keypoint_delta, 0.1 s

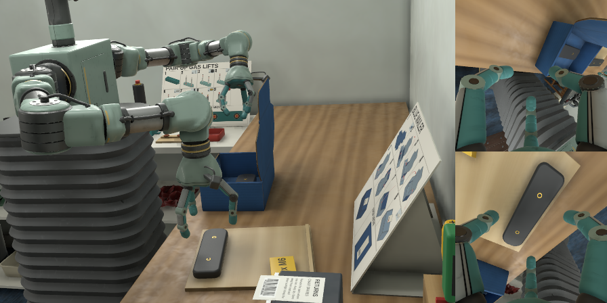R -96 488 1061, 0 100 0, -100 0 9, 106, tips 0 -61 147, 53 31 146, -53 30 146. L 1 411 1696, -7 87 -49, 65 -34 -68, 62, tips 0 39 147, 34 -19 147, -33 -19 147. Base. Camera 583, -3 30 95, 100 9 0

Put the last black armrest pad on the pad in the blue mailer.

R499516500505501500496501501t500500500i500500500m499500500 L500500500503498497497502503t500500500i500500500m500500500 B500500500
